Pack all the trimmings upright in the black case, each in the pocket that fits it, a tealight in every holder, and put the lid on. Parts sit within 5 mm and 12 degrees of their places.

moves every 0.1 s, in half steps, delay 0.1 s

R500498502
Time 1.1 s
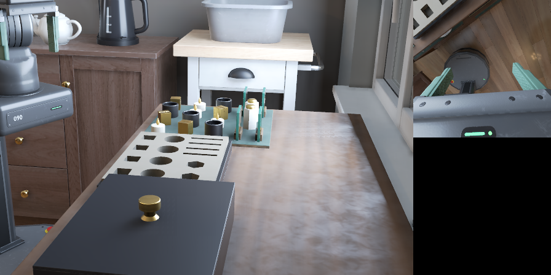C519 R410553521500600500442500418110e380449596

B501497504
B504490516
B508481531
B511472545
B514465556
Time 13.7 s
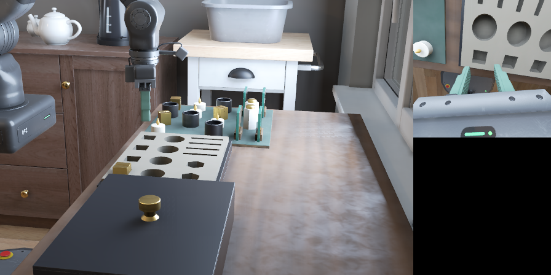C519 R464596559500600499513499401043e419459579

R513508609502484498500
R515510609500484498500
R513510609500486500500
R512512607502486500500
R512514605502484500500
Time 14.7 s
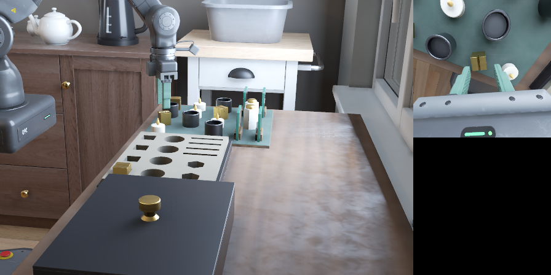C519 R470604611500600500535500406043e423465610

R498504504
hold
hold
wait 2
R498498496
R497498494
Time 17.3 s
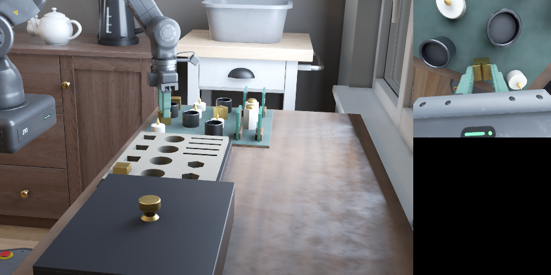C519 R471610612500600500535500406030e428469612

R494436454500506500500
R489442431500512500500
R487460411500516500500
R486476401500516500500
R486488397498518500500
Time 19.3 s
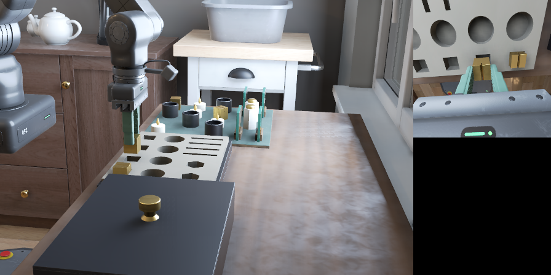C519 R460600521500600500486500401030e422465558

hold
hold
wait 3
R498498504
hold
R500498504
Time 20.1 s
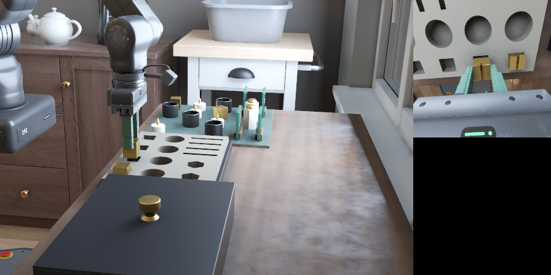C519 R460601521500600500486500401030e422466557

hold
hold
hold
R498502500
R498506500
R498510502
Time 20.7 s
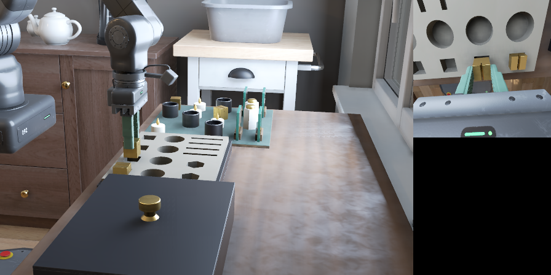C519 R460601521500600500486500401030e423466557

R498514502
R498524500
R498532500
R498522502
hold
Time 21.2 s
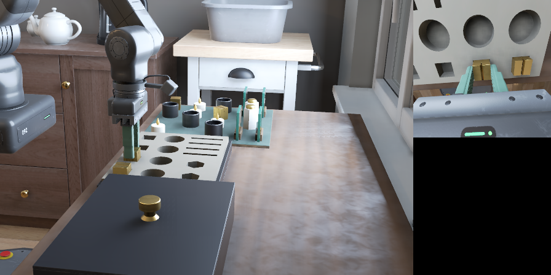C519 R460608521500600500486500401030e427470555

hold
hold
R498500500500502500510
hold
hold
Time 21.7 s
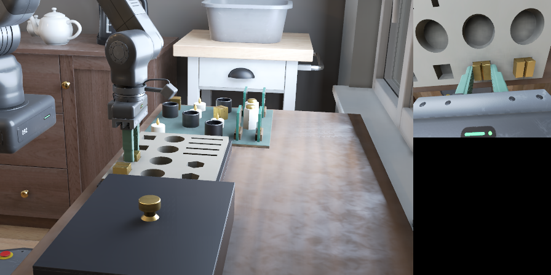C519 R460609521500600500485500401030e427470555

hold
R500496502
R500482502
R500468504500500500503
R503458514
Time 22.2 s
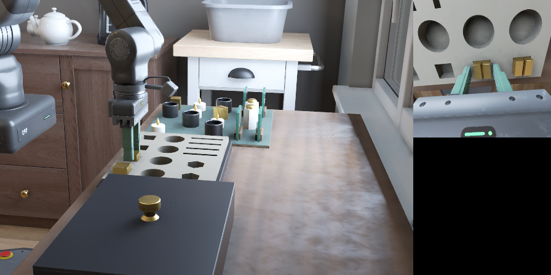C519 R460606521500600500485500401043e426469556

R513456529500504498500
R525460556500510500500
R536468579500516500500
R543480592500518500500
R543488596500520500500
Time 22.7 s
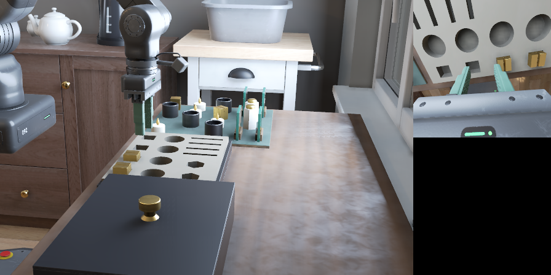C519 R467596535500600500476500403043e422463565

R545492596500520500500
R545496596502520500500
R545500596502520498500
R545502596500520498500
R543504596500520500500
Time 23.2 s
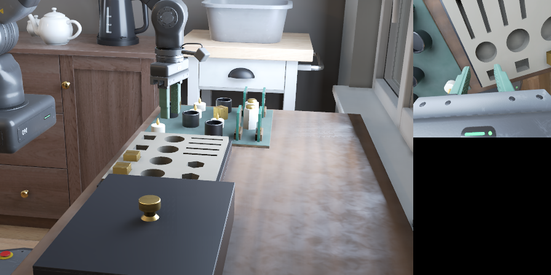C519 R480595562500600499458499409043e426463580

R545506596502520500500
R545506596502518500500
R543508594502518500500
R543508594502520498500
R545508594500520498500
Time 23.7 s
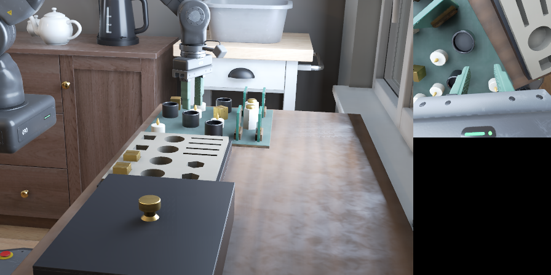C519 R492598589500600500442499418043e431468595

R545508594500520500500
R545512594502520500500
R543512592502518500500
R541514589502516498500
R535516575500512498500
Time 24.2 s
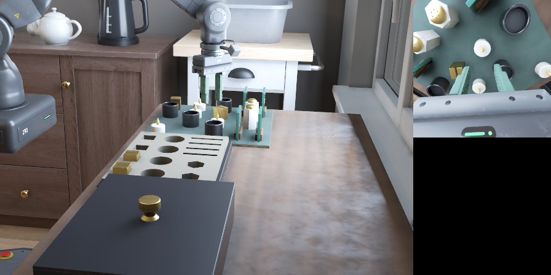C519 R505601615500600500428499431043e438477609

R528516560
R518514538
R510514519502500500500
R503508508
hold
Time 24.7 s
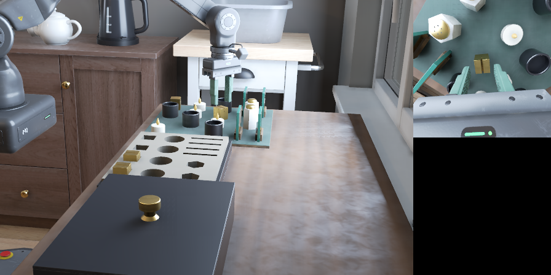C519 R511606627500600499425499434043e442485617

hold
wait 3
R498496496
hold
R498498496
hold
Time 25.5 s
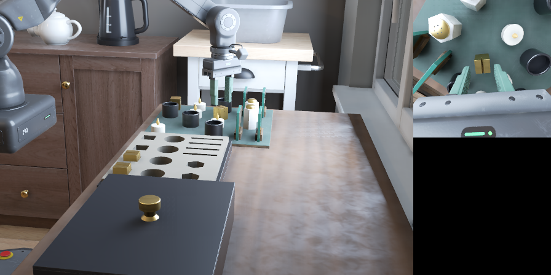C519 R511605627500600500425500433043e442485617

hold
hold
R498510498
R498522498
R498526498
R498522498
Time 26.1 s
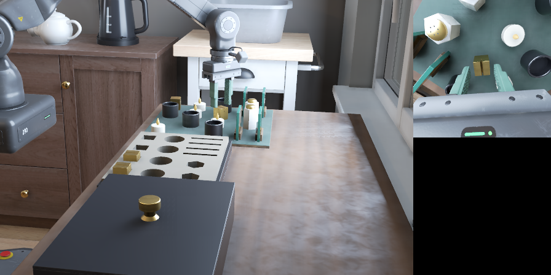C519 R511608627500600500425500433043e443486618

R498512498
hold
hold
R498498500500500500483
hold
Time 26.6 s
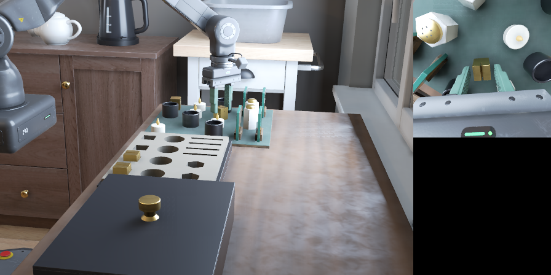C519 R511611627500600500425500433043e445488618

hold
hold
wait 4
R497480494
R493460489500498498500
R481444470500494500500
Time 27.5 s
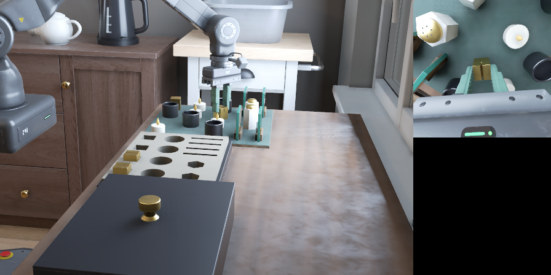C519 R511610626500600500425500433030e444487618

R471436449500488500500
R461442427500482500500
R452456414500480500500
R447470407500478500500
R447480405500476500500
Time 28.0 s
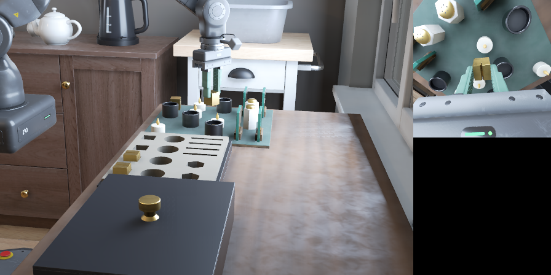C519 R504597614500600500433500426030e435473608

R445488405500476502500
R445492405498478502500
R445494405498478500500
R447496405500476500500
R446498403500476500500
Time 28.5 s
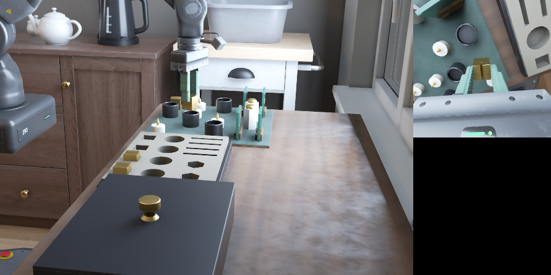C519 R488593585500600500453500412030e427465594

R444502403498476500500
R445504405498476500500
R447506407498476500500
R447508407500478500500
R449512410500480500500
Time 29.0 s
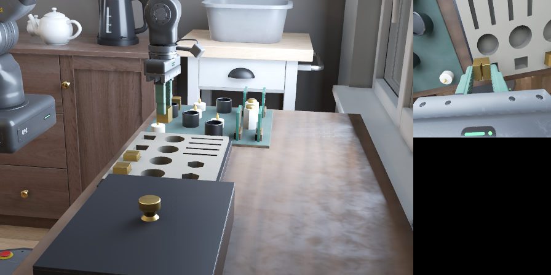C519 R473594558500600500475500403030e422461580

R454518424498486500500
R466522441498492500500
R478524464
R488522483
R495510494
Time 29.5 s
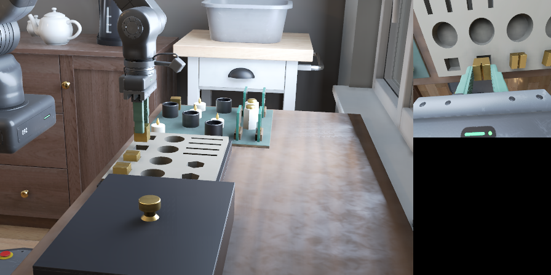C519 R463599540500600500486500401030e422463569

hold
R498498502
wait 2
R498498500
hold
R498498502
hold
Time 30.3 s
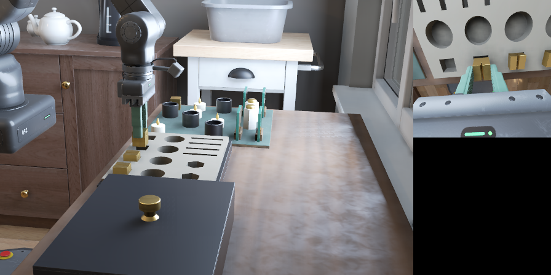C519 R462601539500600500486500401030e423464568

hold
hold
R500502502
R500506502
R500510500
R498514500
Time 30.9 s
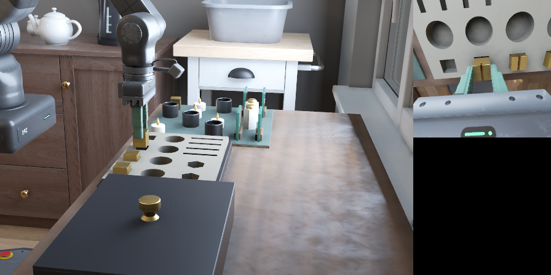C519 R463602539500600500486500401030e424464568

R498524500
R498532502
R498524502
hold
hold
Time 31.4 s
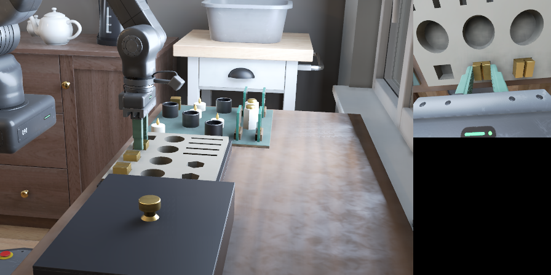C519 R463608539500600500486500401030e429468566

R498498500500500500510
hold
hold
hold
R498496500
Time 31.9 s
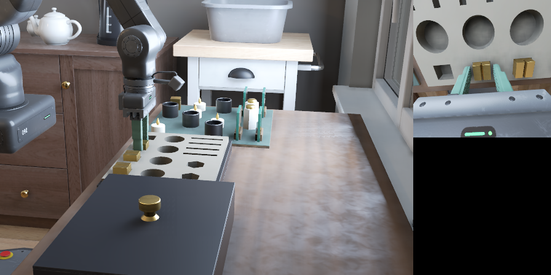C519 R463608539500600500486500401040e429468566

R498484500
R498470502500500500503
R501460514
R503456532
R506460560500498500500
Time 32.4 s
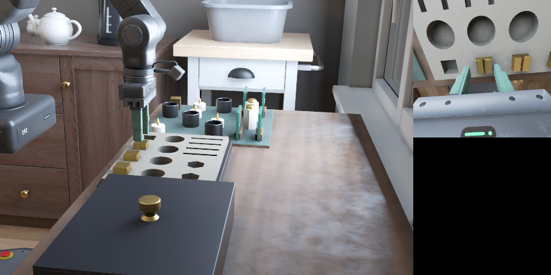C519 R463602541500600500486500401043e425465568

R508468584
R509480598500496500500
R512488601
R512494603500496500500
R510496604
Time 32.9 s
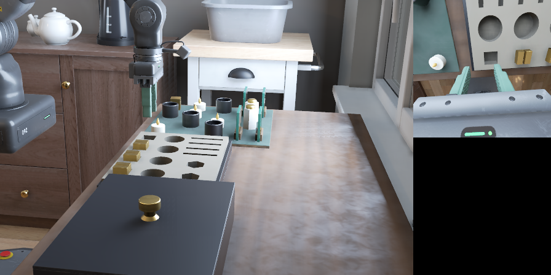C519 R466595565500600499488499401043e419459582

R510500604502498500500
R512502603502496500500
R512504603
R512506601502496500500
R512508601
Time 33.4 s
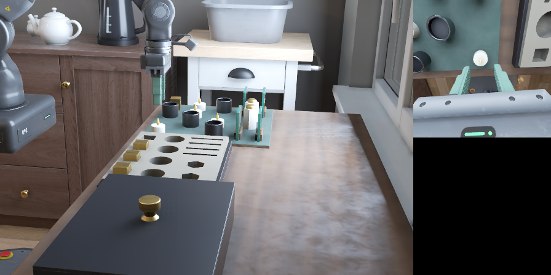C519 R469596594500600499491499400043e419460598

R512508603502498500500
R512508603502496500500
R512508601
R512510599500498500500
R512510599500496498500
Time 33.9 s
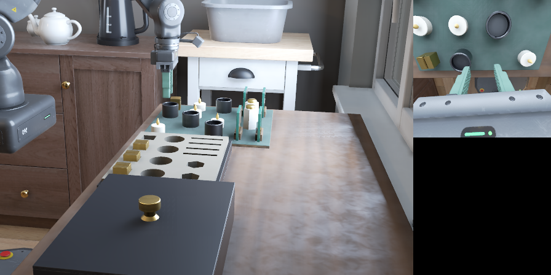C519 R473599623500600500494499400043e420464613

R512512599
R509514594502498500500
R508516580
R506516562502498500500
R504514540
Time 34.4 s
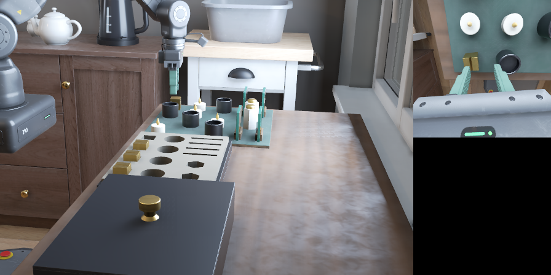C519 R476603648500600499496499400043e422471628

R502512522
R501508508
hold
R498498498
hold
hold
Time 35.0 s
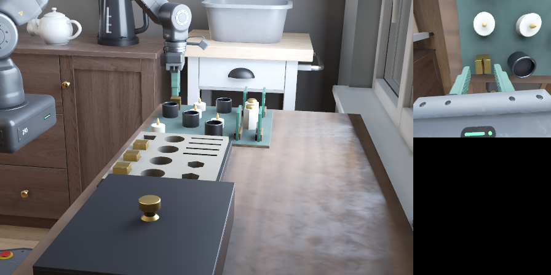C519 R476606652500600500497500400043e423474632

hold
hold
R498498496
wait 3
R498510498
R498522498
R500526498
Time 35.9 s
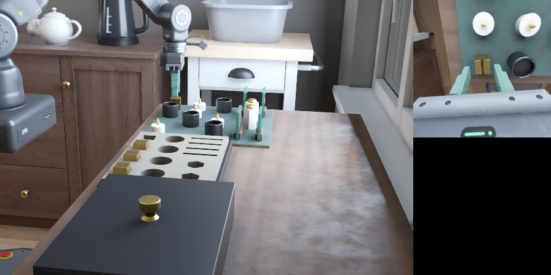C519 R476606652500600500497500400043e423474632

R500522498
R498512498
hold
hold
R498498498500502500483
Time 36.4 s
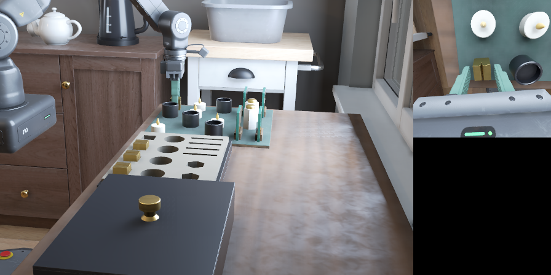C519 R476611652500600500497500400043e426477633

hold
hold
hold
hold
hold
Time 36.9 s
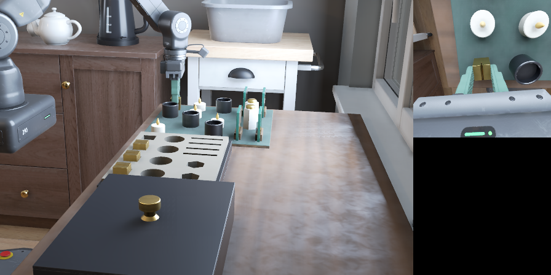C519 R476611652500600500496500400030e426477633

R500480498
R499460494
R496438478
R492426459
R489434431500502500500
R487452411500504500500
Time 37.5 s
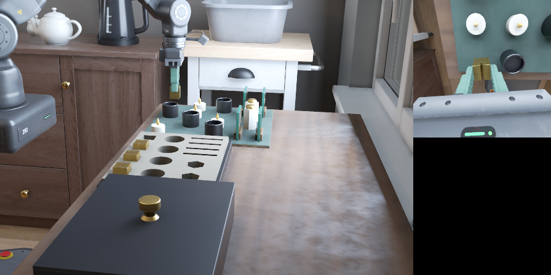C519 R476599647500600500496500400030e420469627

R486472399
R486486393498504500500
R486496393498504500500
R486498393500504500500
R485498391500504500500
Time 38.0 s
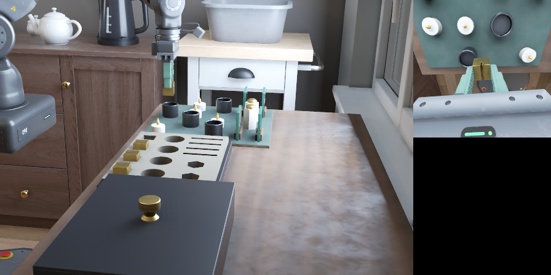C519 R473593620500600500492500400030e416461611

R485498391
R486500393498504500500
R484502393
R486504393498504498500
R486506393500504498500
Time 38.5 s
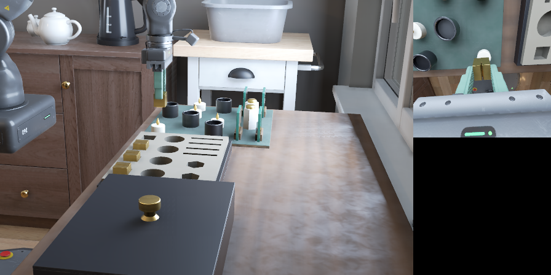C519 R469593590500600500489500401030e417458596

R486510395500504500500
R486514399
R488518415498502500500
R490522435
R494524460
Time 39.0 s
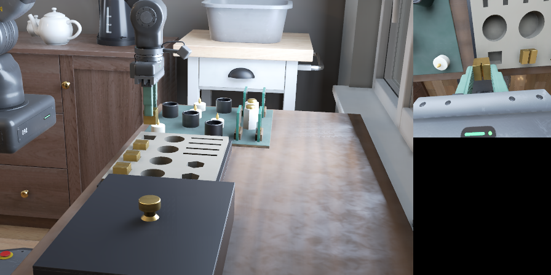C519 R466597563500600501486501401030e420460582

R498520480
R497510494
hold
hold
hold
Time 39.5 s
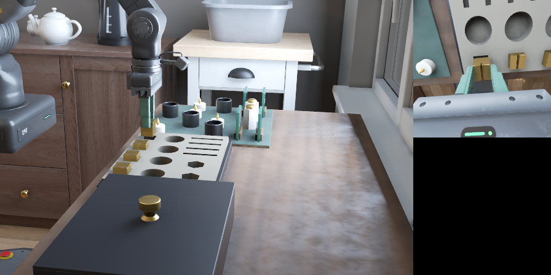C519 R465601557500600500486500401030e423462579

hold
hold
hold
R498500502
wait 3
R500500500
R500504500
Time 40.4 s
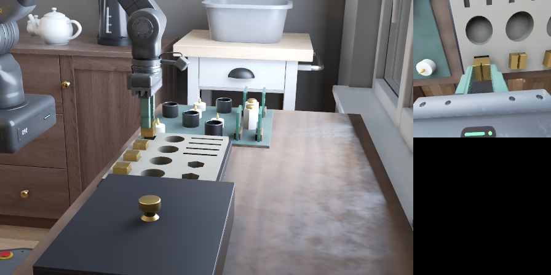C519 R465601557500600500486500401030e424462579

R500510500
R498514500
R498524500
R498532500
R498522500
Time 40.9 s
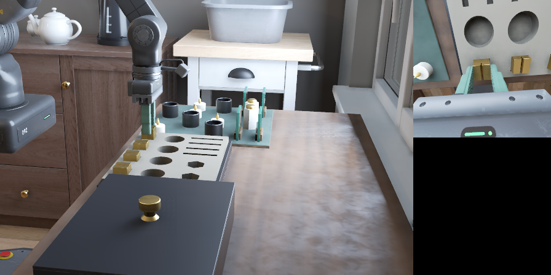C519 R465606557500600500486500401030e427465578

R498506500
hold
hold
R498500500500500500510
hold
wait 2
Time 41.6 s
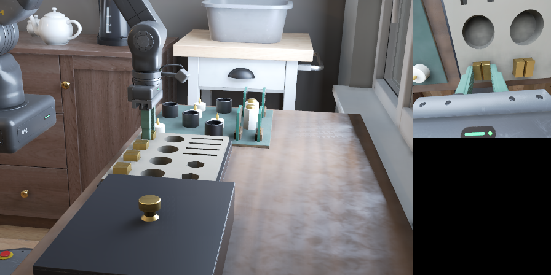C519 R465608557500600500486500401030e430467578

hold
hold
R498496500
R498482500
R500468502500500500522
R511458509
